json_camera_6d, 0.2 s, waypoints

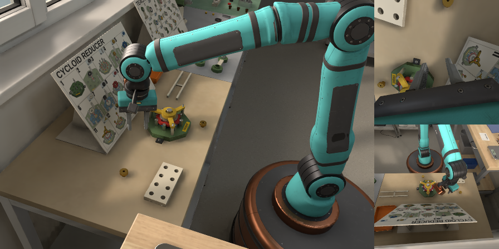R -157 2 962, -9 76 65, -97 7 -22, 40. Camera 1465, 10 -76 -64
{"arm": {"position": [-0.157, 0.002, 0.962], "rotation": [0.209, 0.652, -0.729, -0.973, 0.067, -0.219], "gripper": 0.040}}

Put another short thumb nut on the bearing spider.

{"arm": {"position": [-0.168, 0.040, 0.939], "rotation": [0.741, 0.489, -0.459, -0.664, 0.437, -0.606], "gripper": 0.040}}
